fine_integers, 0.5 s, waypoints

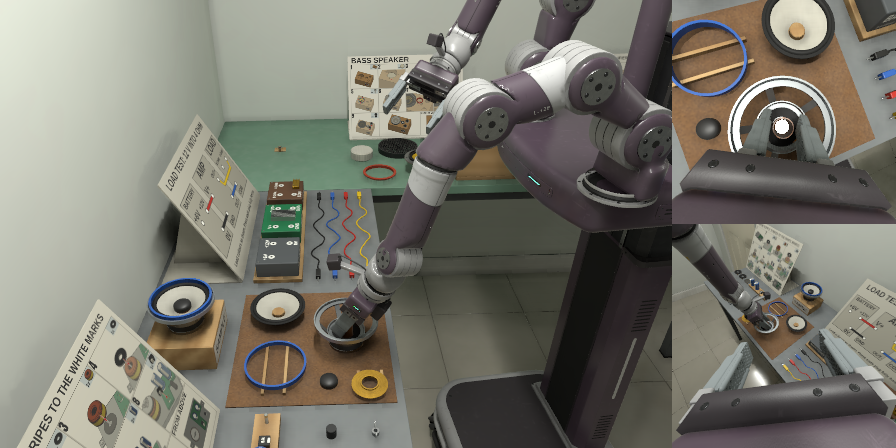R 369 -86 380, 65 54 -54, 73 -64 23, 94. L 543 156 51, 39 -30 -87, -59 -81 1, 36. Base. Camera 648 960 788, -10 -84 -53, -99 13 -2
36920,-8555,37960,-22973,-12160,-13881,9400,54253,15565,5076,27483,-8870,7175,3632,0,0,0

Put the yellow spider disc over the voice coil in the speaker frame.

36892,-8598,37968,-22967,-12165,-13901,9400,53191,20234,10039,27913,-7382,7859,3932,-1,-3,1
